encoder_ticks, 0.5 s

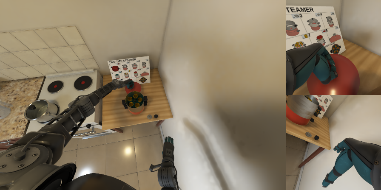R joints -44 15 -27 129 -38 -47 28, 267 -132 987, 16 -15 -98, 97 20 13, 96, tips 15 -12 123, 21 106 124, 4 106 125, -13 107 122. L joints 38 31 -53 34 120 -25 -30, 646 338 908, 10 -54 -83, -98 -17 0, 0, tips 17 -36 106, 19 -51 108, 7 -45 63, -10 -43 56. Torso joints 686. Base. Head 25 63. Camera 217 27 1750, 41 19 -89, 43 -90 0
1549,2215,1741,3520,1616,1516,2372,96,15,-12,123,21,106,124,4,106,125,-13,107,122,2483,2401,1446,2432,3417,1762,1706,0,17,-36,106,19,-51,108,7,-45,63,-10,-43,56,686,0,0,2048,2336,2765

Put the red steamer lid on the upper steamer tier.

1549,2215,1740,3521,1616,1515,2372,96,15,-12,123,21,106,124,4,106,125,-13,107,122,2502,2517,1330,2615,3334,1835,1945,0,21,-56,94,24,-33,92,7,-45,63,-10,-43,56,686,0,0,2048,2335,2765
